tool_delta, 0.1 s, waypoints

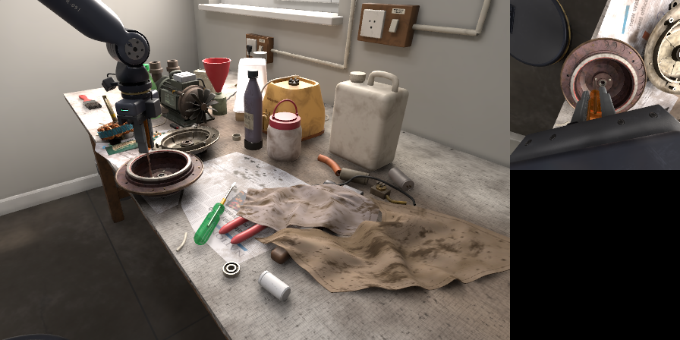R -261 336 714, 0 100 0, 19 0 98, 19. Base. Camera 461, 0 49 87, 100 0 0

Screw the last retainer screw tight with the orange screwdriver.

R499500501500500389481 B499500500
